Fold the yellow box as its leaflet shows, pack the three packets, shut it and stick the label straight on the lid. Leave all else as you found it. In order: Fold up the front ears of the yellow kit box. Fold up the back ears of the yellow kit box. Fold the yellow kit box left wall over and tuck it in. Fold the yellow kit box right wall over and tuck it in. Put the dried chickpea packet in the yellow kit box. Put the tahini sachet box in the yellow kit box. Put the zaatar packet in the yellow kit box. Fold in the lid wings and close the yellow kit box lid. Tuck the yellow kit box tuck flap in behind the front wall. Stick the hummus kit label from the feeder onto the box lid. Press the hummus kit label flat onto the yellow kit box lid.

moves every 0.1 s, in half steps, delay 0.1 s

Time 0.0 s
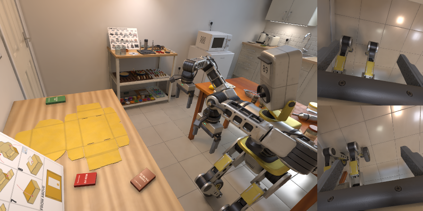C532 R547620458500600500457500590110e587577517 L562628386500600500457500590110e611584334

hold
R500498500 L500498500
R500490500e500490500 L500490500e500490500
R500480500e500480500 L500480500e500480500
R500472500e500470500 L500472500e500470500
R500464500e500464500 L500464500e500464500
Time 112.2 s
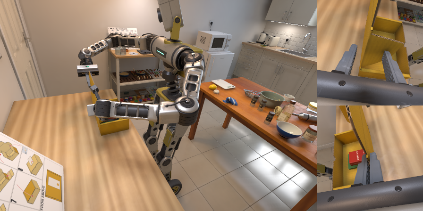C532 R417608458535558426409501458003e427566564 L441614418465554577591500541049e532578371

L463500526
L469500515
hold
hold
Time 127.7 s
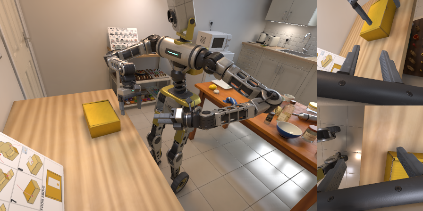C532 R481624429512598482433495426096e437581503 L513611402410530530541582541039e625578404

B470498572
B472498568
L498500501 B475498561
B478499553
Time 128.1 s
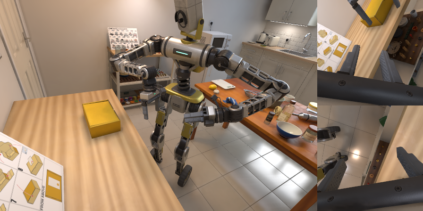C532 R507624427516598485450495413096e449581489 L545611407405530509531582549039e654578434

B482499543
B487500532
L497502499 B492500520
R497502499 B498500508
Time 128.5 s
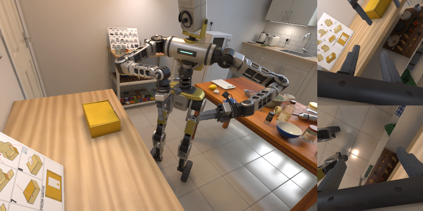C532 R522624428517598487461495408096e458581482 L562611413405530498525582552039e669578456

L497500499 B503500506
B508500514
B513500525
B519501534
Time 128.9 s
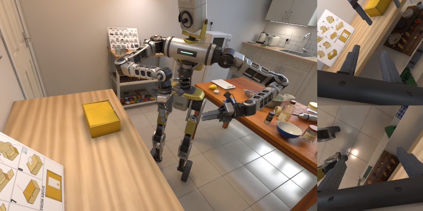C532 R524624425518598488465495407096e459581478 L564611411405531494523582553039e670579459

B523501543
B527501552
B531501559
R502500499 L502500499 B534502565
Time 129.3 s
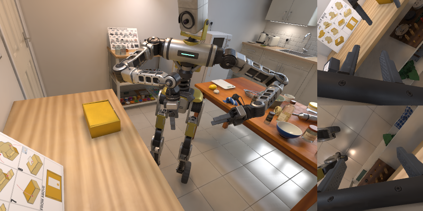C532 R535624410519598491478495403096e462581456 L576611403407531481515582555039e674578464

L502502499 B537503570
B539503574
B540503577
B541503578
